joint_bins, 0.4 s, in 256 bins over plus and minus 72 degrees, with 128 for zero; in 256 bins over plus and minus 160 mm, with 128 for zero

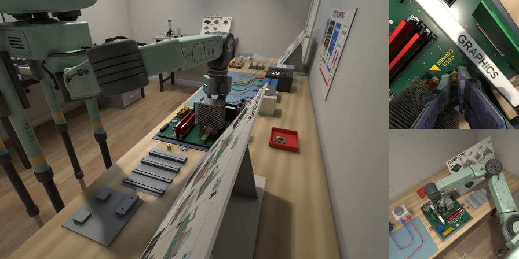R joints 31 108 -85 110 -71 92 -57, 637 187 60, 0 -5 -100, 70 72 -4, 11. Torso joints 618. Base. Camera 824 -479 410, -32 80 -51, 93 37 1

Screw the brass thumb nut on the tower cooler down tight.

128 129 127 128 128 126 211 16 129 128 128 128
